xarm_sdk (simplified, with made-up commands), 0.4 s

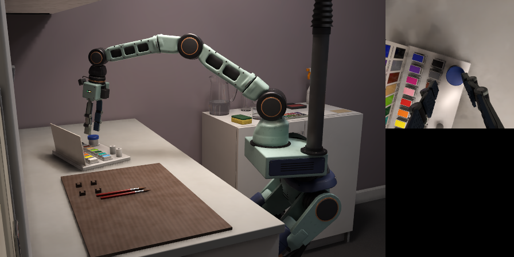R 692 -210 94, 15 -7 -99, -46 -89 -1, 53. Base. Camera 534 1446 482, -14 -96 -24, -99 15 -1
arm.set_servo_cartesian([691.6, -209.7, 94.1, -179.2, -9.6, -27.8])
arm.set_gripper_position(324)
base.move(0.0, 0.0, 0.0)

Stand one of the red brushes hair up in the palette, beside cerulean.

arm.set_servo_cartesian([669.0, -108.0, 96.9, -177.1, -13.1, -20.2])
